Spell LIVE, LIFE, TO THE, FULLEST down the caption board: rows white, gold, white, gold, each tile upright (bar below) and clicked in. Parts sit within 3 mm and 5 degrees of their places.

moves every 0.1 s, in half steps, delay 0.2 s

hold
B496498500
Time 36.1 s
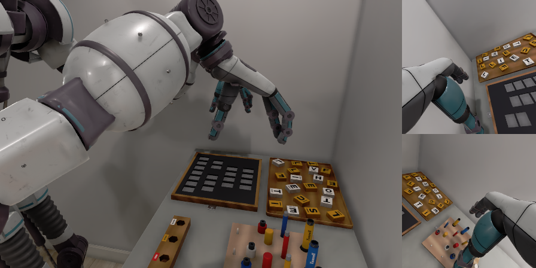C522 R525558394500600500600500504119t521486652i530630654m506630655e430545309 L529583526500600500400500498119t521513652i530370654m506370654e420600557

B486495500
B477492500
B478492500
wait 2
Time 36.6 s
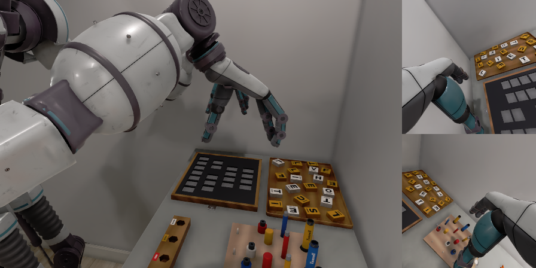C522 R519559392499600500600501504119t521486652i530630654m506630655e425545307 L524584524499600500400499498119t521513652i530370654m506370654e415600555

hold
hold
hold
hold
hold
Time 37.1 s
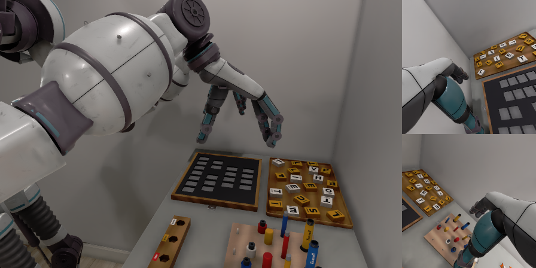C522 R519559392499600500600501504119t521486652i530630654m506630655e422545306 L523584524499600500400499498119t521514652i530370654m506370654e413600554

hold
hold
hold
L488494492501502497500
L471486479500506494500
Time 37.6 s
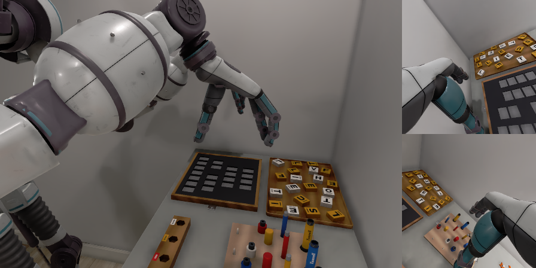C522 R517558391499600500600501504119t521486652i530630654m506630655e422545306 L522583523500600500400500498119t521514652i530370654m506370654e413600554

L449478464500508489500
L433474453501512487500
L416468445502514484500
L404464441502516482500
L403464443500516483500
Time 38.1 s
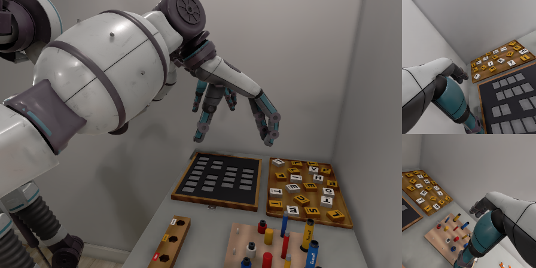C522 R517558391499600500600501504119t521486652i530630654m506630655e422545306 L510578515509600501401509505119t521514652i530370654m506370654e407603554

L410468451499514486500
L431478465500510489500
L455486479500508496500
L481494490
L497500497
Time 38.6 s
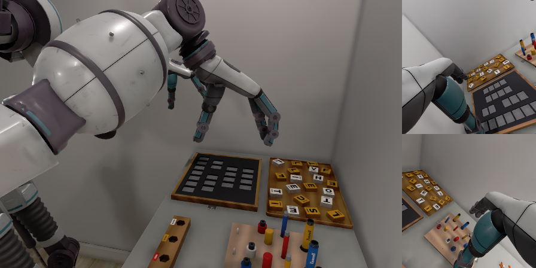C522 R517558391500600500600500504119t521486652i530630654m506630655e422545306 L488570502524597500404523517119t521514652i530370654m506370654e394609554

L500502500498500501500
L500500500
hold
hold
L500502500
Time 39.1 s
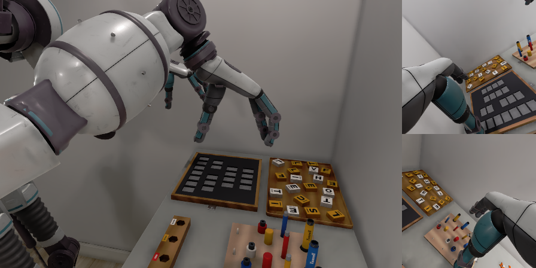C522 R517558391500600500600500504119t521486652i530630654m506630655e422545306 L487569501523597498404523518119t521514652i530370654m506370654e393609555

L496508501501500502500
L492516501501498504500e488508492
L490524502500498504500e480512488
L486532501500498506500e474514489
L482540503501498508500e470516488
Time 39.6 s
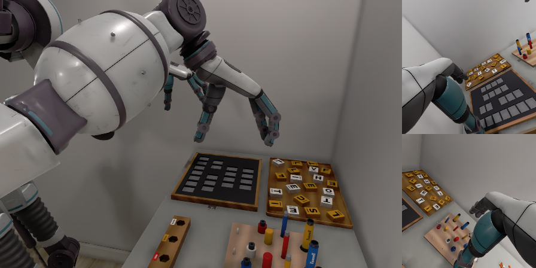C522 R517558391500600500600500504119t521486652i530630654m506630655e422545306 L486572502522598499404522517119t521514652i530370654m506370654e392610554

L478548504502498510500e463518487
L472556505501498513500e456518485
L465560505501498514500e449518483
L459566505502496516500e443520479
L455572505503496518500e437520477
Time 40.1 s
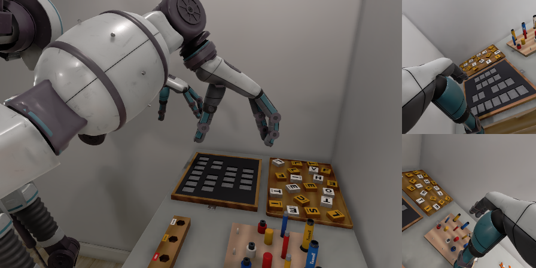C522 R517558391500600500600500504119t521486652i530630654m506630655e422545306 L479584503513599500402512515119t521514652i530370654m506370654e382614551

L449576507503496518500e431520477
L443576507504496520500e427518477
L436580507504496522500e422516475
L429580506502496523500e416512472
L423582506502496523500e412508472
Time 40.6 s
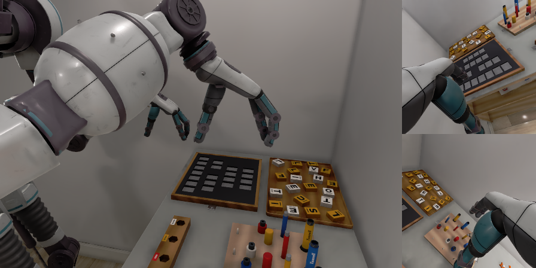C522 R517558391499600500600501504119t521486652i530630654m506630655e422545306 L465604504495600502401495512119t521514652i530370654m506370654e364620545

L419580506503496525500e411504470
L412576506505496524500e411500470
L407574508506496526500e407496472
L402572508504496526500e407492472
L402564506503496525500e411486470
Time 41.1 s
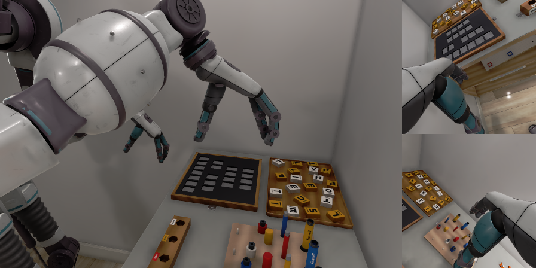C522 R517558391500600500600500504119t521486652i530630654m506630655e422545306 L442626506474596504404474508119t521514652i530370654m506370654e340621537

L397562506504496526500e411482470
L397554506504498526500e414478471
L397548506503498525500e417474470
L396544504505498524500e419472474
L401538504505498524500e426472475
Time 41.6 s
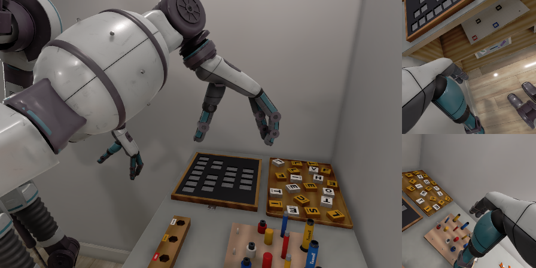C522 R517558391500600500600500504119t521486652i530630654m506630655e422545306 L413642508452587505413452504119t521514652i530370654m506370654e314617529

L405530505504498522500e432470475
L407526504502498523500e436468478
L413522502504498520500e443468479
L422516503503498518500e450470481
L426514503503498518500e454472481
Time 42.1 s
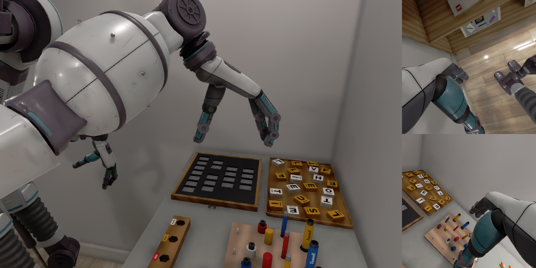C522 R517558391500600500600500504119t521486652i530630654m506630655e422545306 L386650509435575507424435500119t521514652i530370654m506370654e293609522

L437508503501498514500e460472485
L445506502502500512500e465474488
L453506501502500512500e476482488
L463504499502500510500e481486490
L475502501500500506500
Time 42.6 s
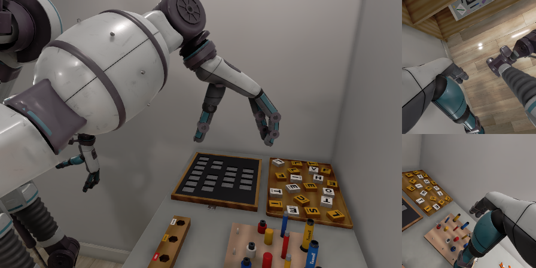C522 R517558391500600500600500504119t521486652i530630654m506630655e422545306 L368653510425566507434425498119t521514652i530370654m506370654e281601517

L486500501
hold
hold
hold
Ri499500500m500497500
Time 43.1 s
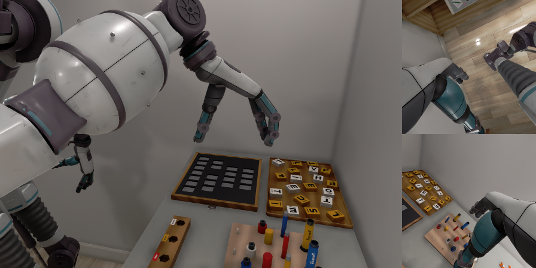C522 R517558391500600500600500504119t521486652i530630654m506630655e422545306 L363653510422563508437422497119t521514652i530370654m506370654e277598516

Ri497500500m500476497
Ri494500499m501442479
Ri493500499m502433450
Rm502455446
Rm502484463
Rm501497486
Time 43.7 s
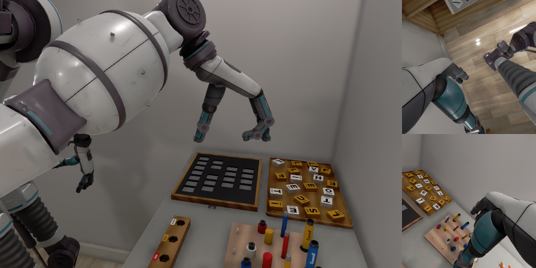C522 R517558391500600500600500504093t521486652i524629653m507571631e422545306 L363653510422563508437422497119t521514652i530370654m506370654e277598516

Rm500499496
hold
R501500502t500503501i500490502m500500499
R500502504t500507501i500486502
R500502506t500509501i500485501
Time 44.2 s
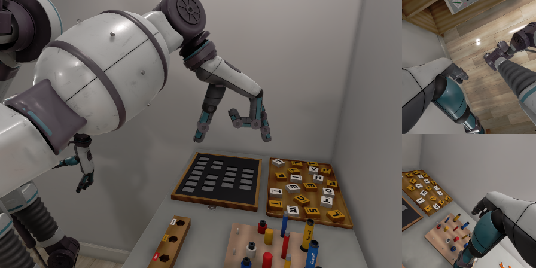C522 R517558391500600500600500504085t521486652i522629653m508554594e422545306 L363653510422563508437422497119t521514652i530370654m506370654e277598516

R500502504t500510500i500488500
Rt500510500i500490500
Rt500510500i500490500
Rt500511500i500490500
Rt500511500i500489500
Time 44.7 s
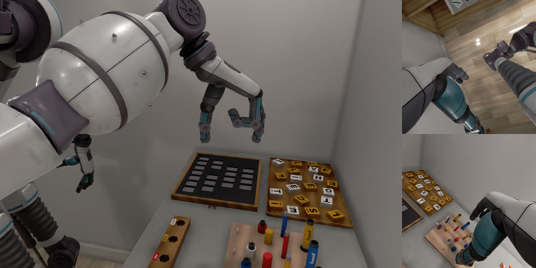C522 R517559392500600500600500504059t522501653i522607654m508554593e423545306 L363653510422563508437422497119t521514652i530370654m506370654e277598516

R499502503t500511500i500489500
R497504510505500502500t500511500i501489500
R496508519508500505500t500511500i501489500
R496512527511500506500t500510500i501489500e506502504
R493514537516500509500t500510500i501490500e506502504
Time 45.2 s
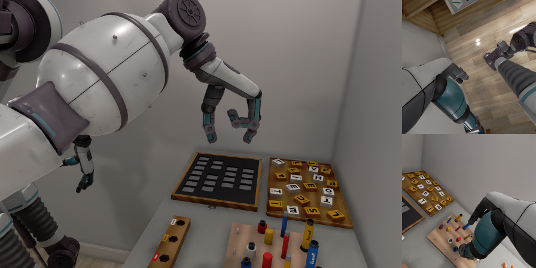C522 R516559393498600502600502504034t522518653i522590655m508554593e423546307 L363653510422563508437422497119t521514652i530370654m506370654e277598516

R490516547521502511500t500510500i500496500e507506508
R487520554524502512500t500510500i500497500e508508510
R484520564527502515500t500499500i500499500e511510511
R482518569531504520500t500506498i501489498m500500498e512512515
R478518577533504524500t500501500i500499500m500501500e513512516
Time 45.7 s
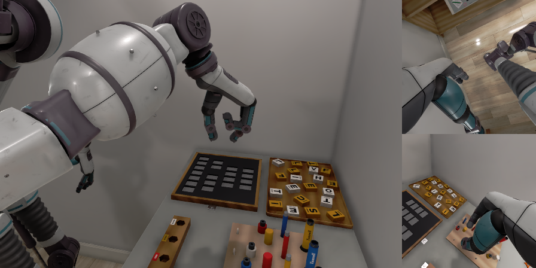C522 R513564406489597519599511504013t522533653i523579655m508554593e425547309 L363653510422563508437422497119t521514652i530370654m506370654e277598516

R474516583536506527500t500504500m500500501e513512516
R470514589538508532500t500502501m500500501e514514518
R466510590540510536500t500503500i500498500e514516520
R466500595543512539500t501512497i502487497m500500496e515516522
R463498598543512545500t500502500i500501500m500499500e516520524
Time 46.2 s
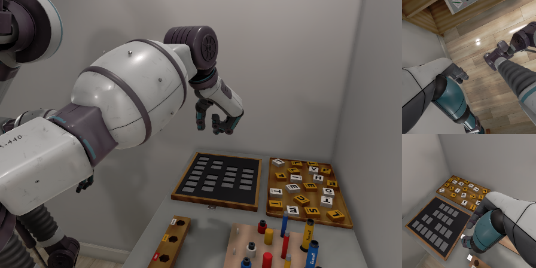C522 R505567430468580550594534505010t522536653i523577655m508555593e429551313 L363653510422563508437422497119t521514652i530370654m506370654e277598516

R462490596543514550500m500500501e516518526
R464484595541516557500e517518528
R467478592542518563500e518520530
R471474591541518568500e518520530
R478470586537520574500e519520531
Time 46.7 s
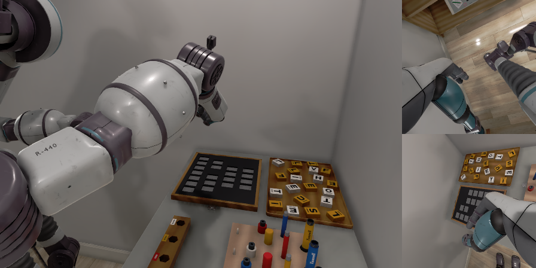C522 R494563457449535579570570514006t522539653i524577655m508554593e433555320 L363653510422563508437422497119t521514652i530370654m506370654e277598516

R483466584535520579500e520522535
R492468578532520582500e518522536
R499470575530518587500e516522537
R508472570525518593500e518520540
R515480567522516596500e518520540
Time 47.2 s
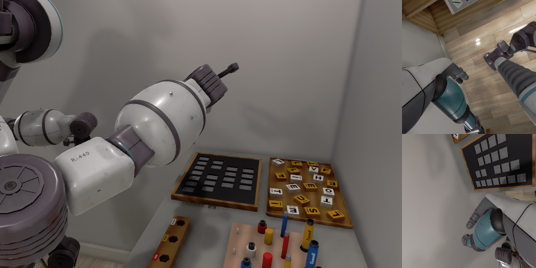C522 R490552480463474589513594533007t522539653i524578655m508555593e439561329 L363653510422563508437422497119t521514652i530370654m506370654e277598516

R525488563519514598500e518520540
R533492562518514600500e518518542
R542500563516514601500e519514544
R549506565514514602500e523510547
R558508566512516603500e526504550
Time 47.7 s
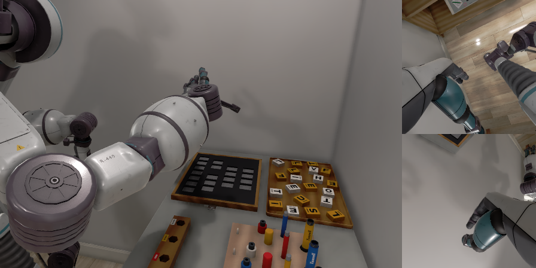C522 R499546498516447583442563551007t522539653i524578655m508555593e444565340 L363653510422563508437422497119t521514652i530370654m506370654e277598516

R565514567509520601500e530498550
R568516566505522597500e533492552
R564522561502524589500e535486551
R557522553501524581500e533478547
R549528548498524574500
